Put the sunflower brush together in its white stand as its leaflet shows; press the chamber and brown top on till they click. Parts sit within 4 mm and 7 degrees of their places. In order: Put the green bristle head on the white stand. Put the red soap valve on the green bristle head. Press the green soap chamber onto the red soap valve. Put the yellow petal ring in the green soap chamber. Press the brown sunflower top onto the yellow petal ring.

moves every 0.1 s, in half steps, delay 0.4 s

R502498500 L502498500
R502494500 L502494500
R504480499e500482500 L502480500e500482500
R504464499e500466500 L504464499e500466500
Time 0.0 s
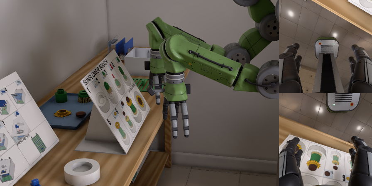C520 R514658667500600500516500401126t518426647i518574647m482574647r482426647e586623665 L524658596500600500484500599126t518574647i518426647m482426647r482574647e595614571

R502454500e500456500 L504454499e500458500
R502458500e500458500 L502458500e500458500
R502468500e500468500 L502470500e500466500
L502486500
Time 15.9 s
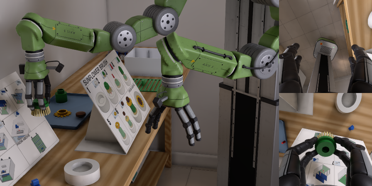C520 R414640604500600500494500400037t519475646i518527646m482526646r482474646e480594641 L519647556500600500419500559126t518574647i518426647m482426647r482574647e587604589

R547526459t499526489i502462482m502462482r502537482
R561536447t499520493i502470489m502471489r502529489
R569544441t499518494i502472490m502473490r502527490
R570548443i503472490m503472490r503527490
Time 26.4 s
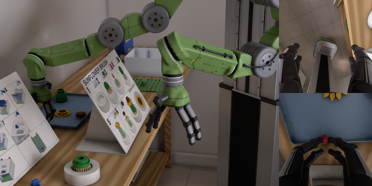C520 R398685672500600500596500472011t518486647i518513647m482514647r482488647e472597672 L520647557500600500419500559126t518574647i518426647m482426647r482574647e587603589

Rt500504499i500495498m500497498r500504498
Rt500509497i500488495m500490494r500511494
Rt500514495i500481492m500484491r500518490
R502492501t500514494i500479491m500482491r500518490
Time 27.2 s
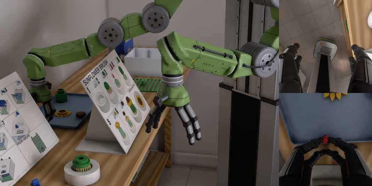C520 R398685672500600500596500472007t518489646i518512646m482507645r482496646e472597672 L520647557500600500419500559126t518574647i518426647m482426647r482574647e587603589

R486388504
R489388501
R502388494
R521394483
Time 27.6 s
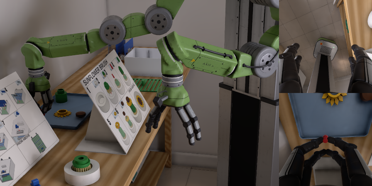C520 R397672673499600500596501472007t518489646i518511646m482506645r482496646e473595673 L520647557500600500419500559126t518574647i518426647m482426647r482574647e587603589

R547410468
R566428450
R576448432
R573468419
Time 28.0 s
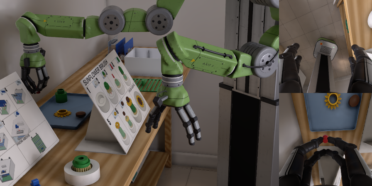C520 R395648672499600500596501472007t518489646i518511646m482506645r482496646e473586673 L519647557500600500419500559126t518574647i518426647m482426647r482574647e587603589

R558490406
R540506397
R525516393
R515522392
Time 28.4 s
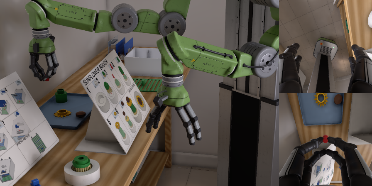C520 R409634661498600500596502472007t518489646i518511646m482506645r482496646e484584669 L520647557500600500419500559126t518574647i518426647m482426647r482574647e587603589

R510526393
R510530395
R515532396
R519534397
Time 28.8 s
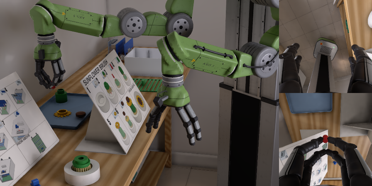C520 R417636639500600501596501472007t518489646i518511646m482506645r482496646e490586660 L520647557500600500419500559126t518574647i518426647m482426647r482574647e587603589

R527536400
R535538402e508510457
R544538405
R551538409
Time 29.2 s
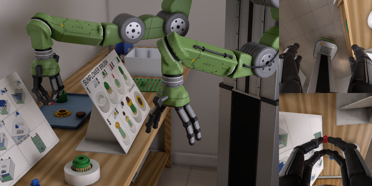C520 R419643616500600501596500472007t518489646i518511646m482506645r482496646e488589650 L520647557500600500419500559126t518574647i518426647m482426647r482574647e587603589

R558540415
R563540418
R566542421
R565542425
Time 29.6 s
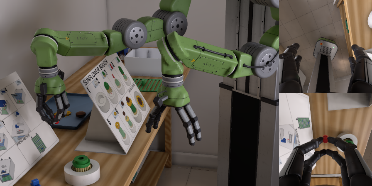C520 R427652594500600501596500472007t518489646i518511646m482506645r482496646e489591640 L520647556500600500419500559126t518574647i518426647m482426647r482574647e587603589

R554540443
R540536464
R520520483
hold
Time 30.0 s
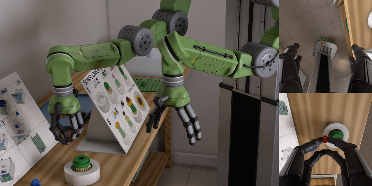C520 R440661576500600501596500472007t518489646i518511646m482506645r482496646e494596632 L520647556500600500419500559126t518574647i518426647m482426647r482574647e587603589

hold
hold
hold
hold
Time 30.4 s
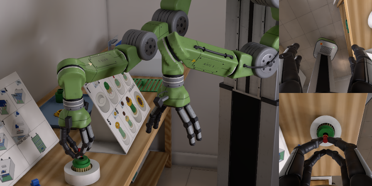C520 R447667569500600501596500472007t518489646i518511646m482506645r482496646e498598627 L520647556500600500419500559126t518574647i518426647m482426647r482574647e587603589

R501498502
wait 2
R503502505
R504506507
R505508506
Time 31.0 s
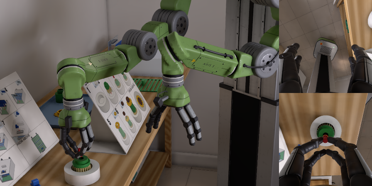C520 R447667569500600500596500472007t518489646i518511646m482506645r482496646e498599628 L520647556500600500419500559126t518574647i518426647m482426647r482574647e587603589

R503508503
R502510501
R500512500
R501508502
hold
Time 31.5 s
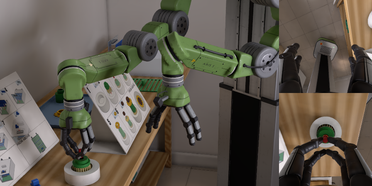C520 R447669570500600500596500472007t518489646i518511646m482506645r482496646e498599628 L520647556500600500419500559126t518574647i518426647m482426647r482574647e587603589

R501498502
hold
hold
R502502501
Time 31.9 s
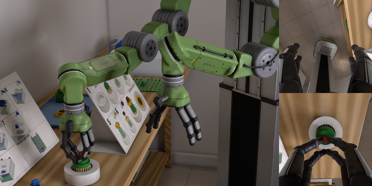C520 R448671570500600501596500472007t518489646i518511646m482506645r482496646e498600628 L520647556500600500419500559126t518574647i518426647m482426647r482574647e587603589

R502506501t500510496i500485494m500487494r500513493
Rt500503499i500495498m500495498r500505498
Rt500499500i500501500m500501500r500499500
Rt500499500i500501500m500501500r500499500
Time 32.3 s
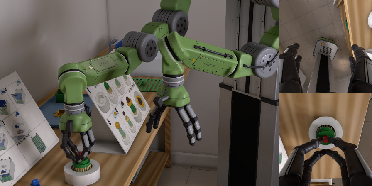C520 R447671570500600500596500472007t518489646i518511646m482506645r482496646e498600628 L520647556500600500419500559126t518574647i518426647m482426647r482574647e587603589

Rt500498500i500502500m500502500r500498500
Rt500498500i500502500m500502500r500498500
Rt500494500i500506500m500507500r500493500
Rt500493500i500507500m500508500r500489500
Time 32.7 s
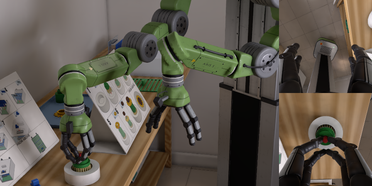C520 R447672570500600500596500472010t518487647i518513647m482508646r482494646e498600628 L520647556500600500419500559126t518574647i518426647m482426647r482574647e587603589

Rt500493499i500508500m500507500
Rt500496499i500506500
R502496501t500501500
R502482501t500503501m500502501
R501462502498500501500t500497501i500505501m500507501r500493501
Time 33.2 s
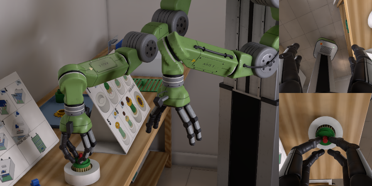C520 R448672570500600500596500472020t518482647i518517646m482514646r482488646e498600628 L520647556500600500419500559126t518574647i518426647m482426647r482574647e587603589

R498444508i500502500r500493500
R489432518t500497500i500499500m500504500r500496500
R471432535t500495500i500504500m500506500r500494500e484468512
R454442558t500490500i500510500m500511500r500489500 Le494508498
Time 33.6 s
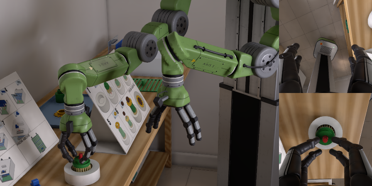C520 R448671570500600500596500472027t518480646i518523646m482518646r482482646e498600628 L520647556500600500419500559126t518574647i518426647m482426647r482574647e587603589

R445450569t500487500i500513500m500513500r500487500
R443458573502500499500r500490500
R443458575
R446464580
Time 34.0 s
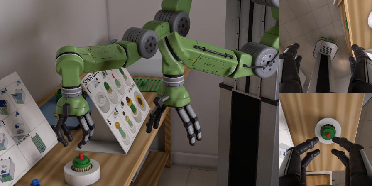C520 R444657574499600499596501472033t518475647i518525647m482524647r482476647e498596631 L520647556500600500419500559126t518574647i518426647m482426647r482574647e587603589

R447472583
R450476586m500501500e476478533 Le498502499
R457480590
R465484592
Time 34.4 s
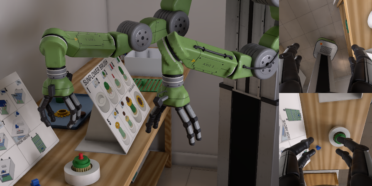C520 R432648589500600499596500473058t518463647i518537647m482536647r482464647e492592637 L520647556500600500419500559126t518574647i518426647m482426647r482574647e587604589

R481486596
R494482594
R504486578
R509488555
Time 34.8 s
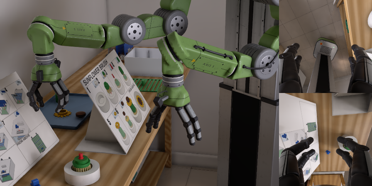C520 R420642607500600499596500473059t518463647i518537646m482537647r482463647e488589645 L520647557500600500419500559126t518574647i518426647m482426647r482574647e587605589

R509494527
R506498508
R502498501
hold
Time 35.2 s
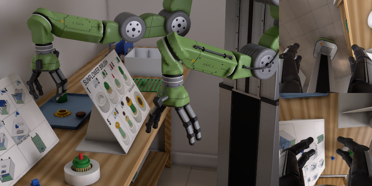C520 R417640627499600499596500472059t518463647i518537646m482537647r482463647e489589654 L520647557500600500419500559126t518574647i518426647m482426647r482574647e587605589

hold
B496495500
B489488500
B480479500
